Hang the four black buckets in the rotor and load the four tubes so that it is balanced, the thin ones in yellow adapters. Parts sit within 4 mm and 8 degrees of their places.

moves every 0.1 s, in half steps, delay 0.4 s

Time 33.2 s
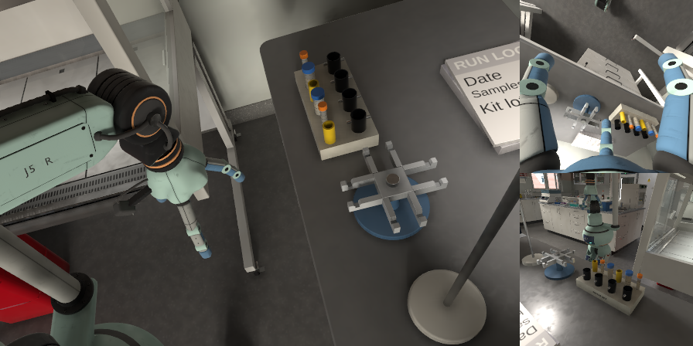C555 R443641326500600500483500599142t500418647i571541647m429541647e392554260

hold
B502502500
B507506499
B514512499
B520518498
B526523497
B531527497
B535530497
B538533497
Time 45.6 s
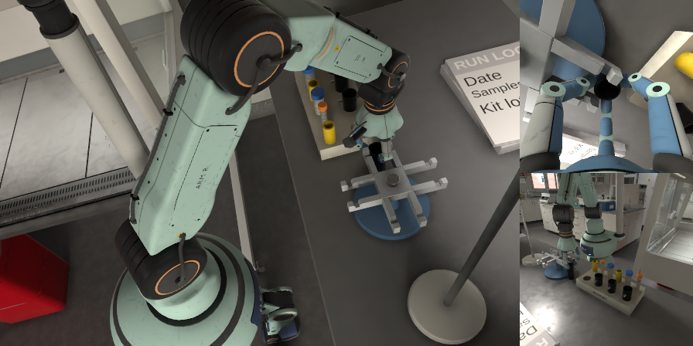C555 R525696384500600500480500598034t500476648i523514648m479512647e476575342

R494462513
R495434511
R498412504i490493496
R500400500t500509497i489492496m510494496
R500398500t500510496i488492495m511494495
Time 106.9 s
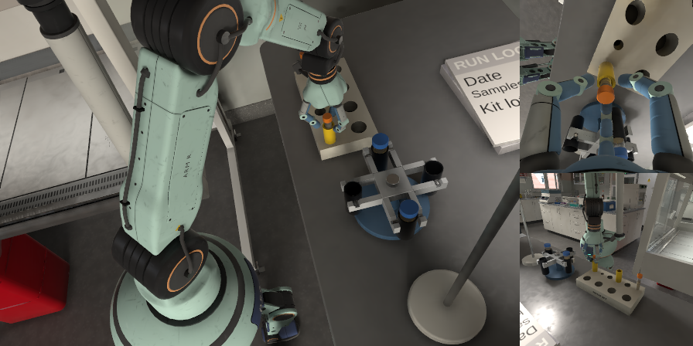C555 R499690403500600500599500512038t500473646i523514646m476514646e463570348

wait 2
Rt500505500i496498500m504498500
hold
Rt500505500i496498500m504498500
Rt500505500i496498500m504498500
Rt500505500i496498500m504498500
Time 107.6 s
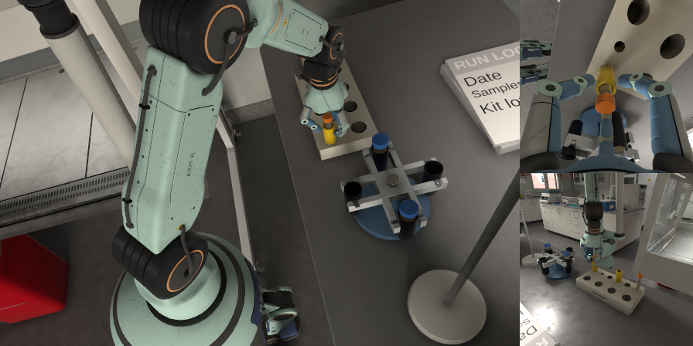C555 R499693403500600500599500512038t500473646i523514646m476514646e464572349

Rt500499500i500499500m504498500
Rt500502499i499499499m501499499
Rt500505498i494496498m505497498
Rt500509497i489494496m508495496
Rt500507497i491495496m507496497
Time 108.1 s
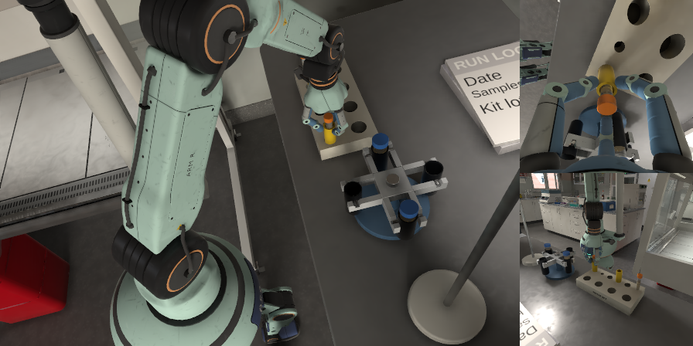C555 R499693403500600500599500512027t500479647i519511647m482511647e464572349

R500492500
R500474500
R500448500m507495497
R500422500
R503406497t500508497i491495496m508495496
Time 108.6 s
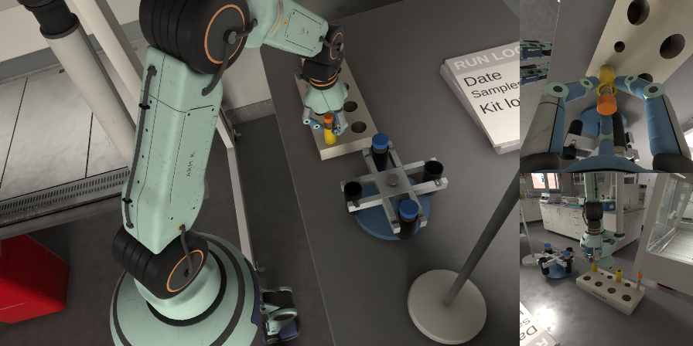C555 R499693403500600500599500512024t500480647i518511647m483510646e464572349

R510398492i490494495m509494495
R521404483t500509497m510494495
R535410472
R549426459t500509496
R563446448
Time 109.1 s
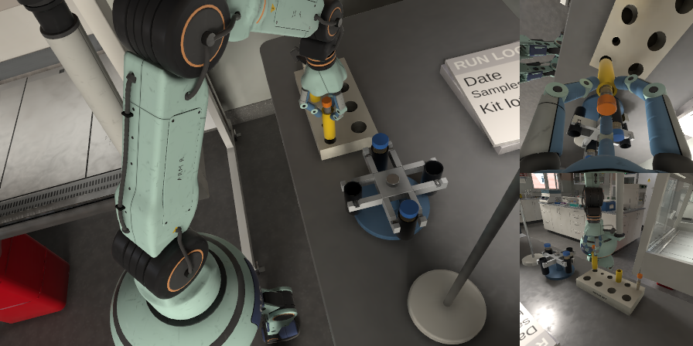C555 R500674403500600500599500512024t500480646i518511646m483510646e457564340

R573470441
R578488434
R579500433
R579502433
R578504434
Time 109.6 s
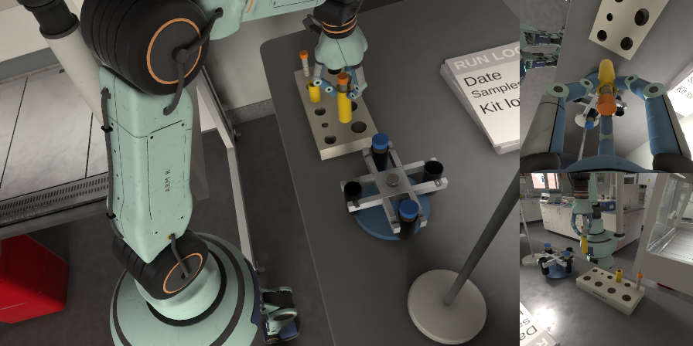C555 R511654394500600501599500512024t500481646i518511646m483510646e456562333

R580506435
R577512436
R572522438
R557530451
R535534472
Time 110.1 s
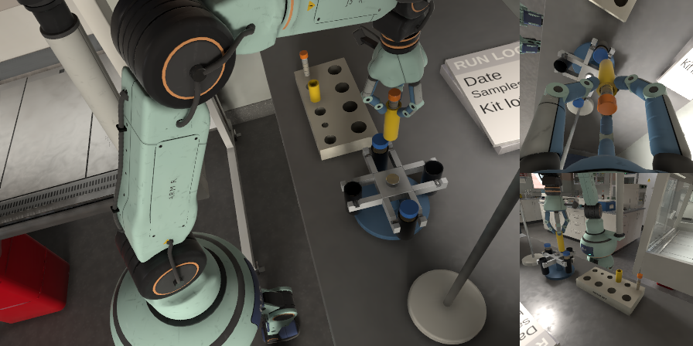C555 R532653375499600501599500512024t500481646i518511646m483510646e464564329

R514526489
hold
hold
hold
hold
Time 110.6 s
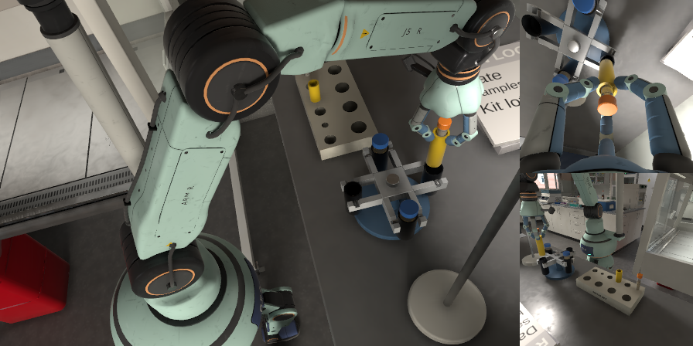C555 R550661361499600500599500512024t500481646i518511646m483510646e475570328

R499508502
R499514502501500498500
R499520502
R497524501
R500534500
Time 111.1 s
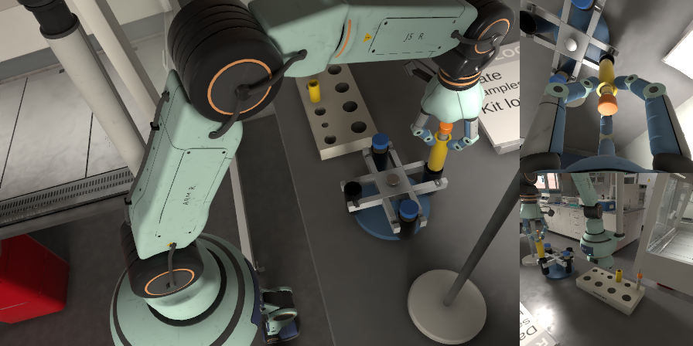C555 R550661361500600500599500512024t500481646i518511646m483510646e475570328

R500542500
R500554500
R500564500
R500556500
R500542500
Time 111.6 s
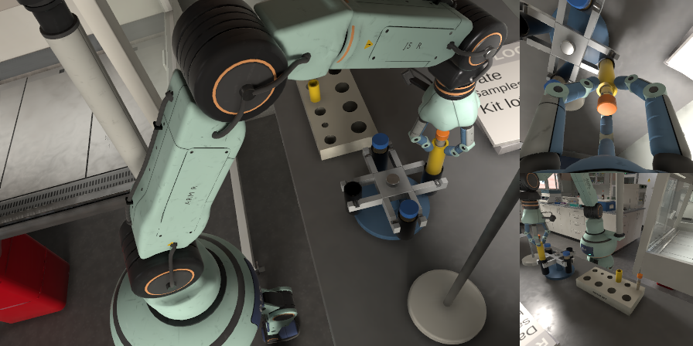C555 R550669361501600500599499512024t500481646i518511646m483510646e477571329

R500528500
R498520499
R498512499
hold
hold
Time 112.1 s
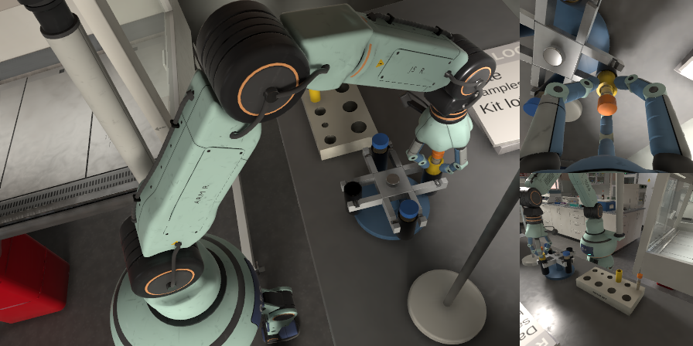C555 R550682362501600500599499512024t500481646i518511646m483510646e481575331

Rt500506497i492495496m507495496
R500496500t500502499i497498499m502498499
R500480500t500499500i501501500m499501500
R500462500t500497500i503502500m497502500
R500436500t500495500i504502500m496503500
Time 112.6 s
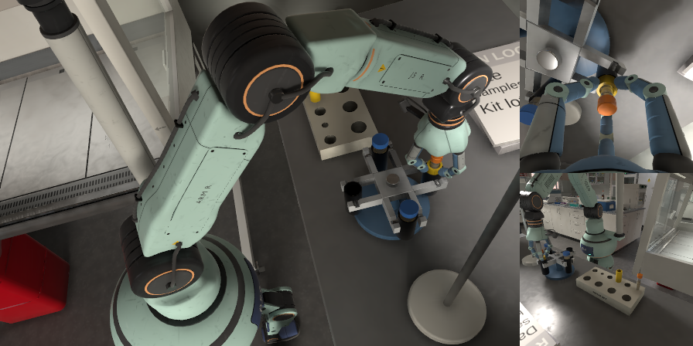C555 R550685361501600500599499512024t500481646i518511646m483510646e482576331

R498416504t500494500i505503500m495503500
R492422514i503502500
R483442527
R472474551
R462500569
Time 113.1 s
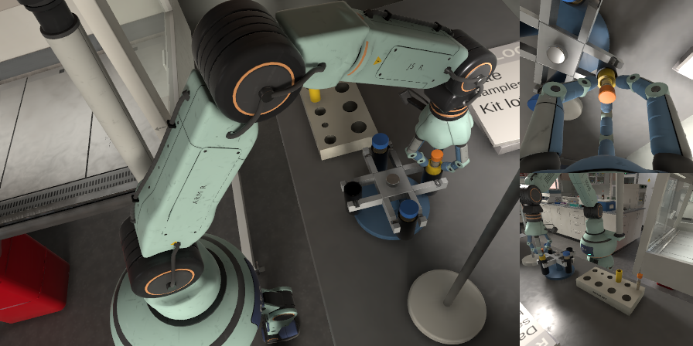C555 R550677361501600500599499512031t500477646i521512646m480512646e479573330

R452514581
R448516586
R449516589
R449518589
R450518587
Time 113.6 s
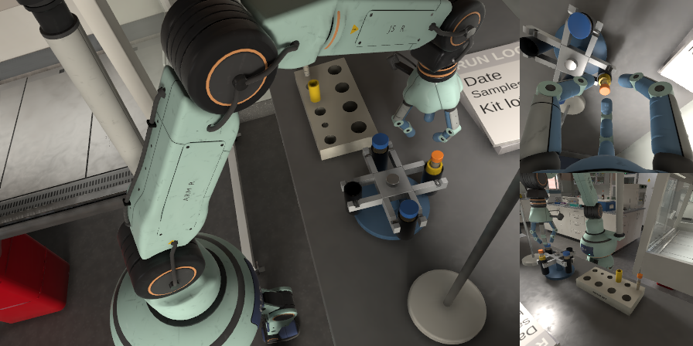C555 R542665374501600500599499512039t500473647i523514646m477514646e472569333

R450516587
R449516589
R448516591
R447518588501498503500
R449518589
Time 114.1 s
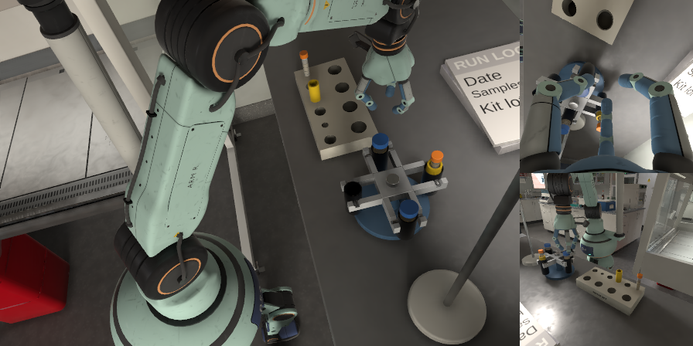C555 R529669396501600500599499512039t500473647i523514646m477514646e470571342

R449518589502500501500
R449516589
R449516589
R449518589
R449518589
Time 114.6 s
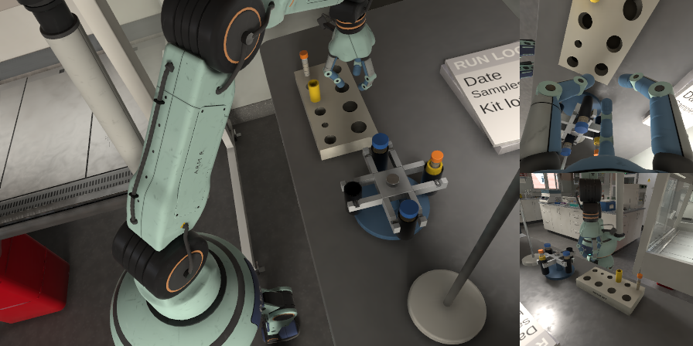C555 R514674421500600500599500512039t500473647i523514646m477514646e468577356

R449516589
R450516587
R453516580
R464512560
R476508539
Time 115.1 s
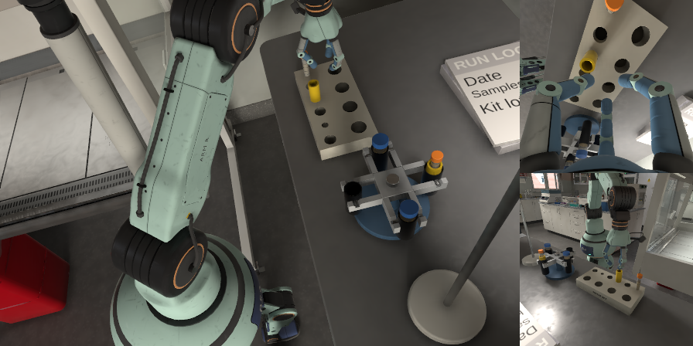C555 R500678445500600500599500512039t500473647i523514646m477514646e464588371

R489504519
hold
hold
hold
R500512500t500502499i498498499m502498499
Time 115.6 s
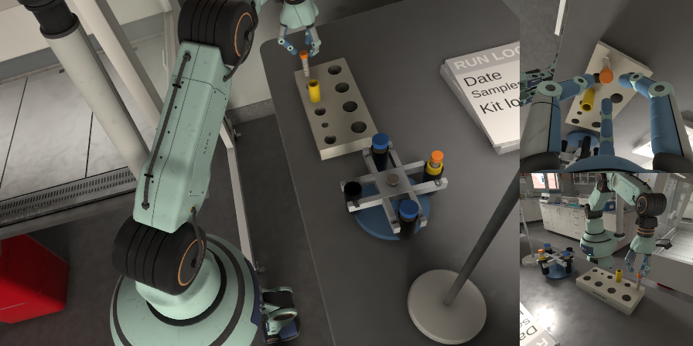C555 R488682464500600500599500512039t500473647i523514646m477514646e460601384

R498524499t500505498i494496498m506496498
R500526500t500501500i499499500m501499500
R500522500t500503500i496498499m504498499
R500512500t500500501i501501501m499501501
R500504500t500501500i498499500m502499500
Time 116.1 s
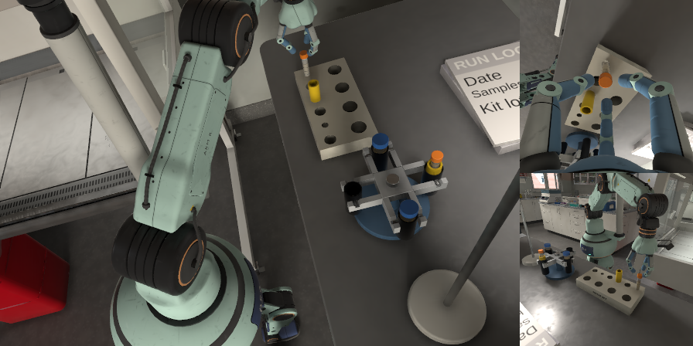C555 R488683465500600500599500512038t500473646i523514646m477514646e460602384

Rt500499501i501501501m498501501
Ri501501501
Rt500504501i497498501m502498501
Rt500505500m503498501
Rt500506500i496497500m504498500
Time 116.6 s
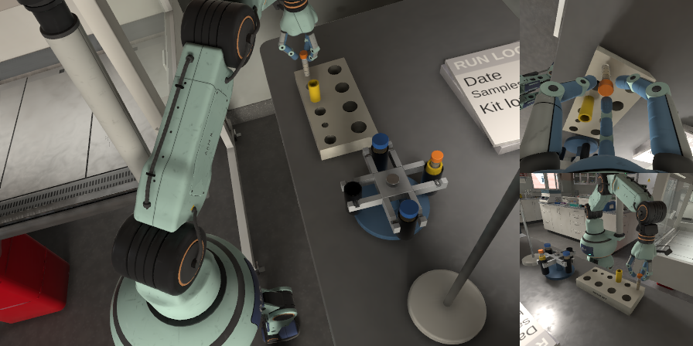C555 R488688465500600500599500512031t500476646i520512646m480512646e460603385

Rt500506500i495497500m505497500
Rt500505500i495497500m505497500
Rt500506500i495497500
Rt500503498i496498498m503498498
Rt500506496i492495495m508495495
Rt500509495i488493493m512493493
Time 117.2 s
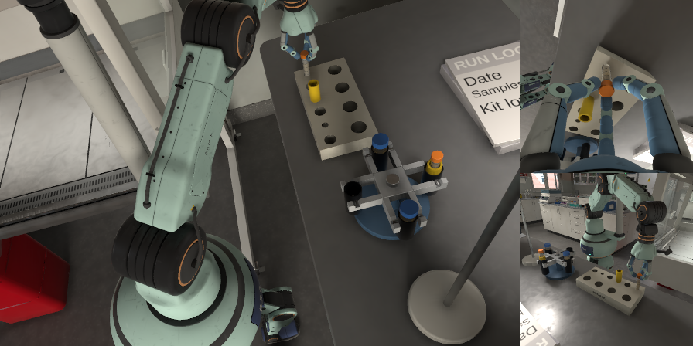C555 R488688465500600500599500512020t500483647i515509647m484509647e460603385

hold
R500498500i489494494
R500484500
R500468500
R500444500
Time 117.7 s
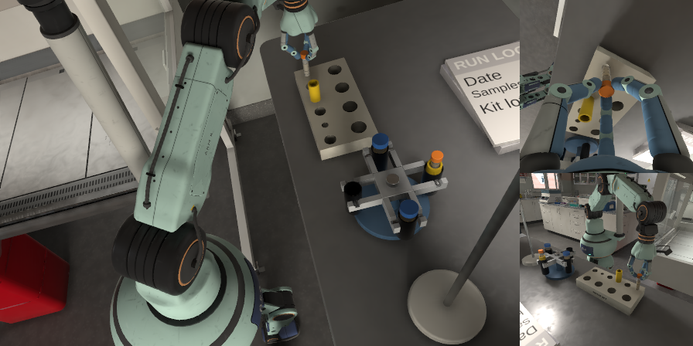C555 R488688465500600500599500512017t500484646i514508647m485509646e460603385

R499426497
R502418486
R505418469
R509432447
R513452429
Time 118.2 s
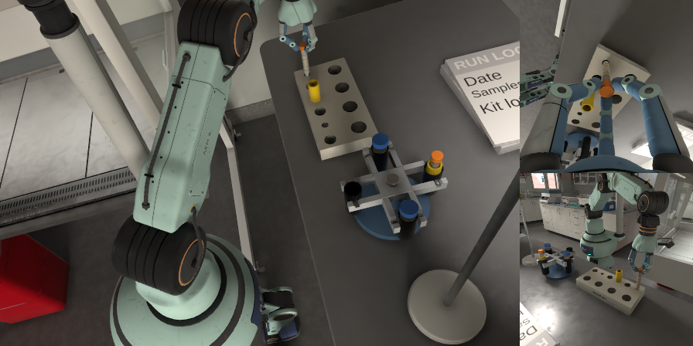C555 R488678465500600501599500512017t500484646i514508647m485509646e459601384

R514474421
R512490424
R509498442
R507500461
R504502482
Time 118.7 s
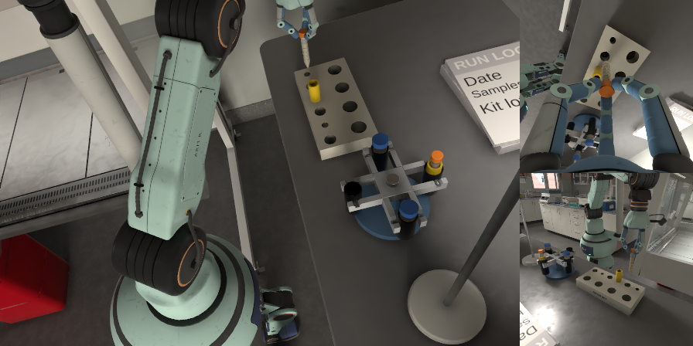C555 R491661449500600501599500512017t500484646i514508647m485509646e458583369

hold
R500500500
R500500500
hold
R499508502498500499500
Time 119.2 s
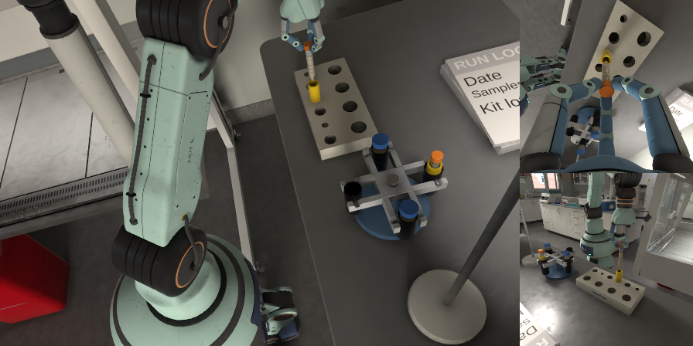C555 R492660440500600501599500512017t500484646i514508647m485509646e458577362

R499516502
R499520502499500497500
R500524500
R500536500
R500548500
R500562500
